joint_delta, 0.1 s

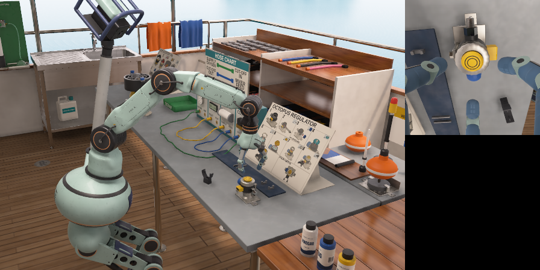R joints 29 30 68 6 72 167, 506 -274 144, 0 0 -100, -95 30 0, 67, tips 0 -41 146, 36 21 146, -35 21 147. Torso joints 154. Base. Camera 50 -1683 883, 17 91 -38, 98 -19 0

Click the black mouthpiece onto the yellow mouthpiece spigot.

R500498503501496494499t500500500i499500500m501499500
